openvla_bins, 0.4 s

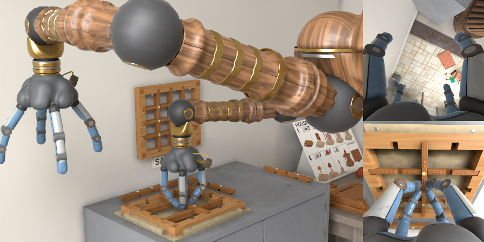R 8 251 1592, 3 98 18, -100 3 4, 19, tips 0 -18 179, 19 2 179, 1 20 178, -19 -1 178. L -298 68 1169, -2 97 26, 90 -9 43, 195, tips 0 110 179, 110 0 179, 0 -110 179, -110 0 179. Base. Camera 600, -2 -98 -20

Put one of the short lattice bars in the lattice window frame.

127 130 127 129 128 128 5 128 128 128 128 128 128 128 128 128 128 128 128 128 128 128 128 128 128 255 128 128 128 128 128 128 128 128 128 128 128 128 128 128 128
